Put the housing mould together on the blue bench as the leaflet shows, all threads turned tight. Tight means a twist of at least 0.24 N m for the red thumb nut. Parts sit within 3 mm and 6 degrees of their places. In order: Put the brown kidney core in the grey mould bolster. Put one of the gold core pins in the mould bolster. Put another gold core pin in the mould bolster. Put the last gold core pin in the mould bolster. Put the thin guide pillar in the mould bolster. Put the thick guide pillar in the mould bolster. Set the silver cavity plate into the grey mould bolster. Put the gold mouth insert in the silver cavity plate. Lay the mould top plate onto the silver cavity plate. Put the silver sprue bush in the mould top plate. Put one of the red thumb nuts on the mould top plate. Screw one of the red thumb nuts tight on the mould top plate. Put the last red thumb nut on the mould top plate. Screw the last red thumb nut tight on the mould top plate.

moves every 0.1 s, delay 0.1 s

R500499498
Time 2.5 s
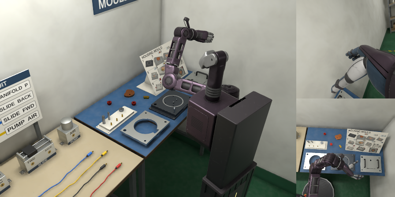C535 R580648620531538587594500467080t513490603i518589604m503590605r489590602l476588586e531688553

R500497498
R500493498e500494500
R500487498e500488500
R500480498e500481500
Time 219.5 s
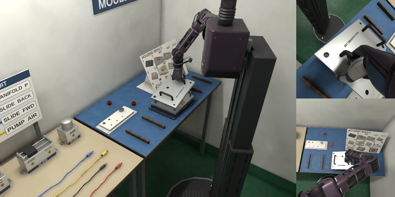C535 R556731628541580544462559429004t517517604i517536554m504533552r492527553l484528567e583628633

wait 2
R500496496496499504500
R501498496495499505500
R501500497494500505500
R501502498493500506500
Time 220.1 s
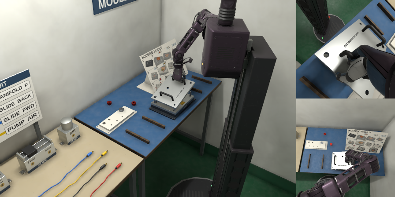C535 R557732629540581543461557428004t517517604i517536554m504533552r492527553l484528567e583629633

R501503498492500507500
R501503498492500507500
R502503498492500507500
R502503498492499507500
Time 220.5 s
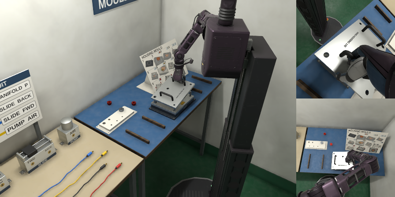C535 R557736630537585538459551424004t517517604i517536554m504533552r492527553l484528567e583630632

R501503497492499507500
R501503497492500507500
R501503497492500507500
R501502497492500507500
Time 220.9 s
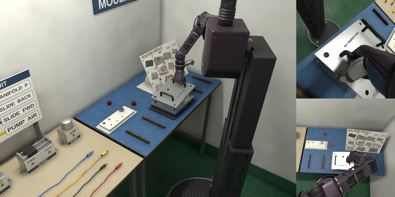C535 R558739631533589533457544421005t517517604i517536554m504533552r492527553l484528567e584633632

R501503496492500507500
R500503496492500507500
R500502496493500507500
R499501496493500506500
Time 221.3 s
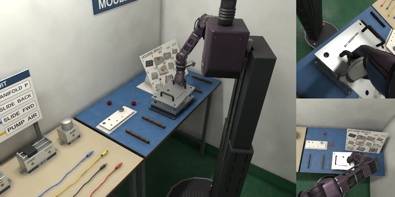C535 R558743631528592527456538419005t517517604i517536554m504533552r492527553l484528567e584636631

R499500496494500506500
R499498496494500505500
hold
hold
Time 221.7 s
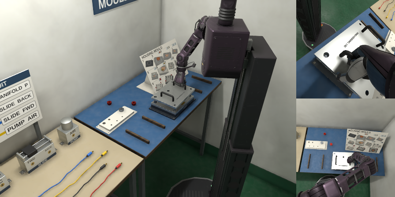C535 R558745631527593524455534418005t518517604i517536554m504533552r492527553l484528567e585638630

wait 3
R498494494
hold
hold
R498494495496500504500
